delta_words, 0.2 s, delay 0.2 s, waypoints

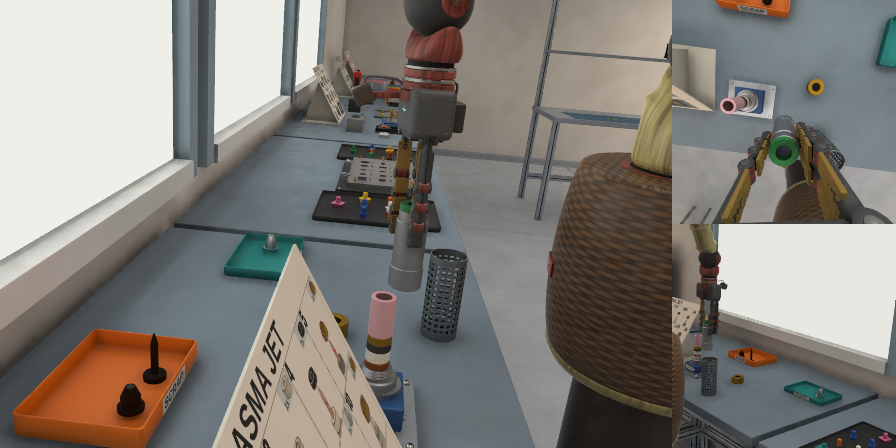R 118 240 742, 0 100 0, -10 0 100, 41. Camera 460, 2 31 95, 100 -8 0

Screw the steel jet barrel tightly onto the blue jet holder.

R left 25 up 56 near 71 ccw 7 close 9
